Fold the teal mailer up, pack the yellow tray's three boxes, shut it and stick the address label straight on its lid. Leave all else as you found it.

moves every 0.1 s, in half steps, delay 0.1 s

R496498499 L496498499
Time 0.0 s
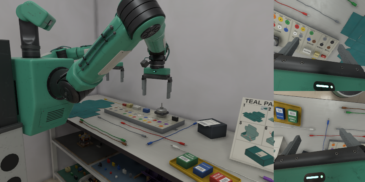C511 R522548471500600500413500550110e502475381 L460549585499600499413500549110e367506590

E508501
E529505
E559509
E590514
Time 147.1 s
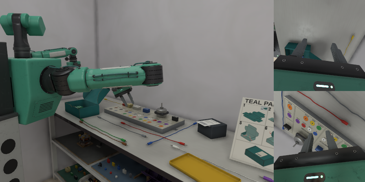C511 R495580552548587509413548508035e516525467 L359554687505600506571492570068e287513621

R595494455500488480500 L519496492
R595494457500486478500 L548496487
R595494457500486478500 L574494479500502500500
R595494457500486478500 L589494476e572494501
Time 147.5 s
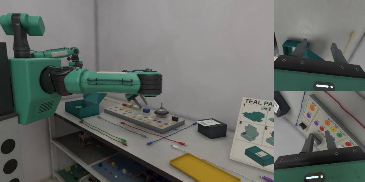C511 R516580542560579515421561500032e512532445 L369554684506600506571492570068e295513622

R595494455500486480500 L593492475e579492498
R593492455500486480497e465530424 L593490473e581494494
R593492457502486478497e465530430 L595492473e589496491
R592490459502486478500e464526440 L593494475502502500500e592498487
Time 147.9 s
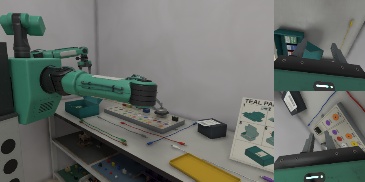C511 R538579532570569522431572492029e503538427 L391552678505600506571492570068e313511621

R593490457500488478500e465520446 L593494473e592498481
R593490457500488478500e468516453 L591496471500502498500e594502479
R593492457500486480500e470512459 L590500466e595504475
R591492457500486480500e473510465 L588504460e593506471
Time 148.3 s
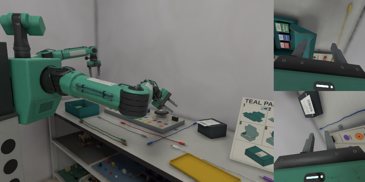C511 R557578524576559528443581486029e497542418 L409552673506600506572492569068e328511618

R582508462502488480500e480506476 L587506456e588506464
R570532467502490484500e489504487 L583510454
R542546480501492490500e496504496 L568508458
R513552493e504502504 L551506467
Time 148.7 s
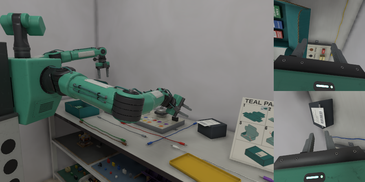C511 R575584515580548535456588481029e492544412 L431554662506600506572492569068e349512609

R498536500 L528504481
hold
L496498498
hold
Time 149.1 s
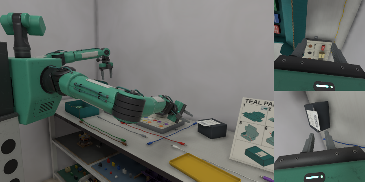C511 R575589516580548536456588481029e493544413 L435555660506600506572492569068e354513606

hold
hold
L489508491
L481518484
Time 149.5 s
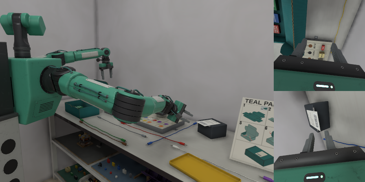C511 R576589515580548535456588481029e493544413 L435556659506600506573492568068e352513608

L477518484
L480512482
L465494466498500502500
L447474449
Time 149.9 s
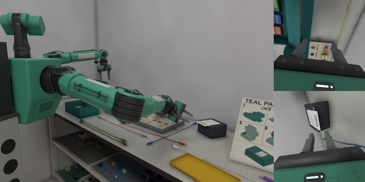C511 R576589516580548535456588481029e493544413 L429558655505600506572492568068e341513613

L436472440496500502503
L434480439496500504503e428484519
L441494446495500506500e443486513
L450508453493500505500
